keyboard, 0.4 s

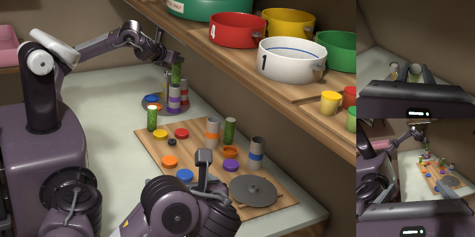R 30 500 621, -21 36 91, 98 0 22, 110. L 26 583 1482, 53 42 74, 81 0 -58, 35. Base. Camera 827, 3 50 87, 100 -5 0

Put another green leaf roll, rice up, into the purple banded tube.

L> a3 f11 w12 q1 x1
